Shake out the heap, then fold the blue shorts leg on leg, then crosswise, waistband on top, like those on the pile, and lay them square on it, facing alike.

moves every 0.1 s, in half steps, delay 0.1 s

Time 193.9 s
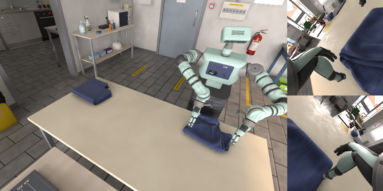C537 R596677416500600500440500420070t513498605i518580605m503580605e578602496 L649679385501600500572499569056t513495604i518426605m503426605e736639427

R495502497 L443492504499486502500t500502500i500498500m500498500
R497500498500502500500 L442494505497488501500t500507500i500494500m500493500
R497500498 L445494508498488499500i500496500
R497500501 L456496505500490500500i500496500
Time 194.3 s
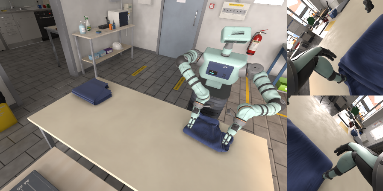C537 R595678415500600501439501421070t513498605i518580605m503580605e579603495 L637678386501600500565499576067t513501604i518421606m503421605e723640426

R497498501498502499500 L469496504499494502500
R499498502 L485496505
hold
L501496503
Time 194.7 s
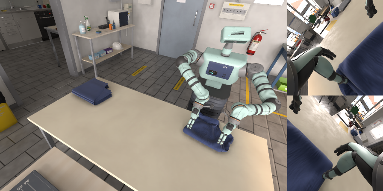C537 R595678414500600500439500421070t513498605i518580605m503580605e579604495 L633678386500600500563500578071t513502604i518419605m503419605e719640426

R501496503
Rt500502500i500498500m500498500 L499498502t500497500i500502500m500502500
R497506501t500503501m500499500 L496506500t500494501i500503500
R497516498t500512501i500492501m500496500 L493516500500498500500t500498500i500501500
R498528496499500502500t500502500i500498500m500498500 L493528500t500495500i500502500m500502500
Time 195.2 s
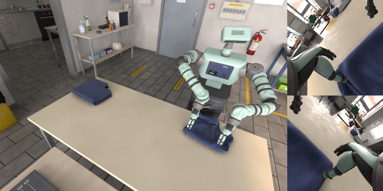C537 R594680414500600500439500421065t513501605i518578606m503579605e579605495 L632680385500600500562500578065t513499605i518422605m503421605e717641426

R498538496t500509500i500494500m500497499 L493538500t500488500i500507501m500504500
R500542500t500495499i500502499m501500500 L494542501t500498500i500502500m500501500
R499542502500500500500t500502500i500498500m500498500 L499540502t500503500
R501534503t500495499i500503500m500501500 L501532503i500497499m500499500
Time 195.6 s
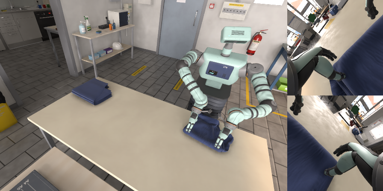C537 R594690413500600500439500421059t513504605i518575605m504577605e581612493 L630690385500600500562500578058t513494605i518425606m503423605e715645428

R500524504i500502500 L501522503
R501510503 L501510503
hold
R501498503
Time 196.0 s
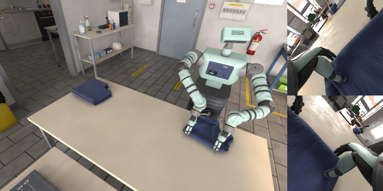C537 R594694413500600500439500421063t513502604i518577605m503577605e582614493 L631694385500600500562500578063t513498605i518423605m503422605e715647429

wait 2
R501496503
R501498503t500499500 L501498503
R501500503 L501502503
R501500503 L501504503
R501500503 L501504503
